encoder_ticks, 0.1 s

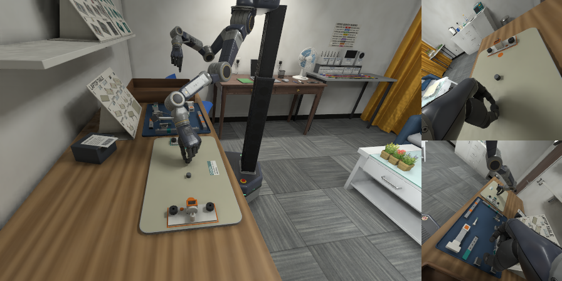R joints 6 49 -44 78 68 -92 -55, 448 54 1046, 0 1 -100, -25 97 1, 15, tips 15 26 124, 15 68 125, 6 43 74, -10 40 66, -21 39 60. L joints 64 49 -16 23 -26 -67 92, 268 738 829, 1 1 -100, 70 -72 0, 5, tips 15 -33 124, 16 -60 125, 7 -45 63, -10 -43 56, -22 -42 51. Torso joints 709. Base. Camera 138 1367 1298, 5 -86 -51, -99 -9 5
2115,2605,1544,2932,2819,997,1422,15,15,26,124,15,68,125,6,43,74,-10,40,66,-21,39,60,2773,2600,1861,2315,1749,1288,3097,5,15,-33,124,16,-60,125,7,-45,63,-10,-43,56,-22,-42,51,709,0,0,2048

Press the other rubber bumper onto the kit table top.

2114,2605,1544,2932,2818,997,1422,15,15,26,124,15,68,125,6,44,74,-10,41,65,-21,39,60,2773,2601,1861,2313,1749,1289,3097,7,15,-31,124,16,-62,125,7,-45,63,-10,-41,56,-21,-42,51,709,0,0,2048
